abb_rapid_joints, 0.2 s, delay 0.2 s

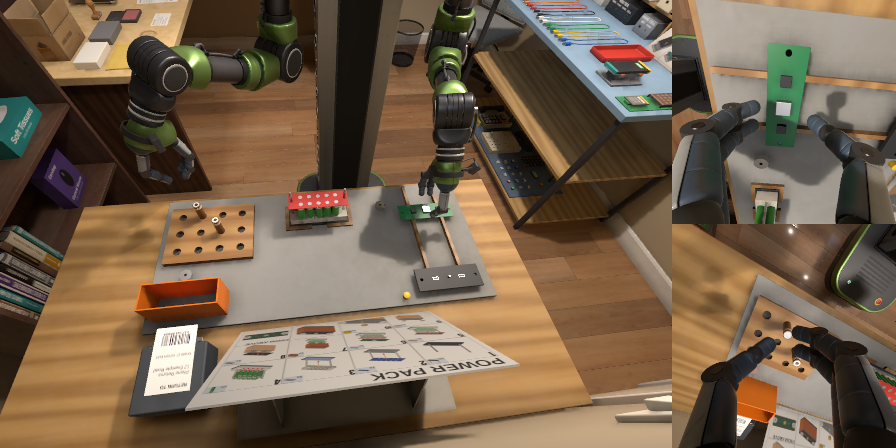R joints 37 -2 120 -13 -80 -162, 394 -487 162, 0 0 -100, -55 84 0, 18, tips 0 -18 146, 12 17 146, -12 17 147. L joints -17 -9 111 -12 -64 -161, 456 124 65, -1 0 -100, 100 0 -1, 52, tips 0 35 145, 12 -34 146, -12 -34 146. Torso joints 693. Base. Camera 900 -199 688, -54 9 -84, 12 99 3
T_ROB_R: MoveAbsJ [37.1,-2.2,120.3,-12.5,-80.1,-162.3], vmax, fine, tool0;
T_ROB_R: g_MoveTo 17.9;
T_ROB_R: Set_thumb [0.0,-17.8,145.5];
T_ROB_R: Set_index [11.5,17.0,146.3];
T_ROB_R: Set_middle [-11.5,17.5,146.7];
T_ROB_L: MoveAbsJ [-17.3,-9.2,110.5,-11.8,-63.7,-161.2], vmax, fine, tool0;
T_ROB_L: g_MoveTo 51.9;
T_ROB_L: Set_thumb [0.0,34.9,145.2];
T_ROB_L: Set_index [11.5,-34.0,146.2];
T_ROB_L: Set_middle [-11.5,-34.2,146.4];
Set_torso [693.3];
Set_base [0.0,0.0,0.0];

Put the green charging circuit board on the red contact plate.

T_ROB_R: g_MoveTo 18.1;
T_ROB_R: Set_thumb [0.0,-17.0,145.5];
T_ROB_R: Set_index [11.5,16.3,146.2];
T_ROB_R: Set_middle [-11.5,17.7,147.3];
T_ROB_L: MoveAbsJ [-17.3,-9.4,108.4,-11.8,-61.4,-161.2], vmax, fine, tool0;
T_ROB_L: g_MoveTo 52.9;
T_ROB_L: Set_thumb [0.0,35.9,145.3];
T_ROB_L: Set_index [11.5,-34.5,146.1];
T_ROB_L: Set_middle [-11.5,-33.6,146.3];
Set_base [0.2,-0.1,0.0];
